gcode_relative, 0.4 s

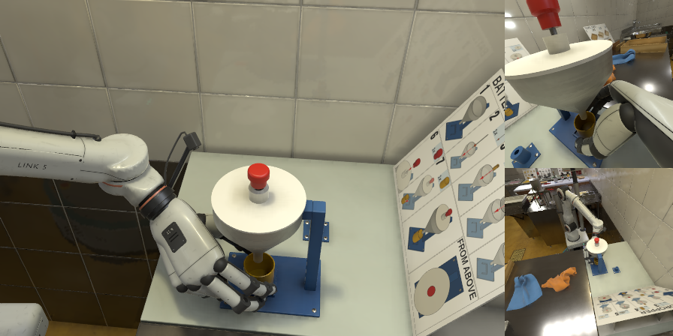R 623 128 890, 69 14 -71, 20 -98 0, 66, tips 21 23 177, 34 110 178, 9 110 178, -14 57 94, -30 56 84. Base. Camera 623 -410 1621, -1 74 -67, 100 0 -1

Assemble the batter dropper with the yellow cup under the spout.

G91 G1 X-39.3 Y-7.9 Z5.1 A0.0 B0.0 C0.0 S66.3
M100 (little) 0.2 -1.1 0.3
